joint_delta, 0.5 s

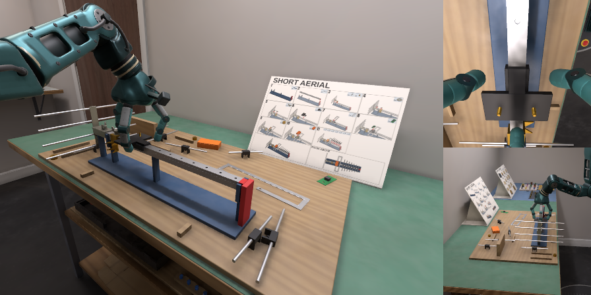R joints -26 -11 123 -27 -85 -128, 348 88 123, 1 10 -100, -88 48 4, 85, tips 0 -47 152, 42 24 152, -49 28 152. Torso joints 797. Base. Camera 40 -362 315, 78 50 -38, 56 -83 5

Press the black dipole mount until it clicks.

R467524515444436476497t500498501i500501500m506497500 B500500500
